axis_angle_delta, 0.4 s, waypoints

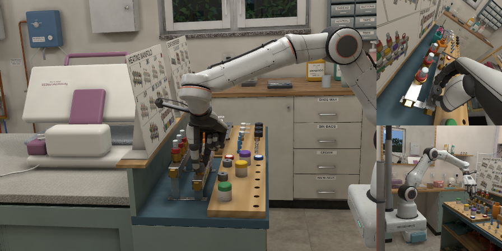R 662 37 971, 9 2 -100, -15 -99 -3, 30, tips 21 41 176, 34 92 178, 9 93 177, -14 60 80, -31 59 73. Base. Camera 450 1349 1435, 17 -95 -25, -98 -17 -5

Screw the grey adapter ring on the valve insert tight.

position: -0.1 0.0 0.1; rotation: -0.02 0.04 1.00 44.2; gripper: 3.1; thumb: 0.0 -0.1 0.0; index: 0.0 0.1 0.0; middle: 0.0 -0.1 0.0; ring: 0.0 -0.1 0.2; little: 0.0 -0.1 0.2
base: 0.0 0.0 0.0
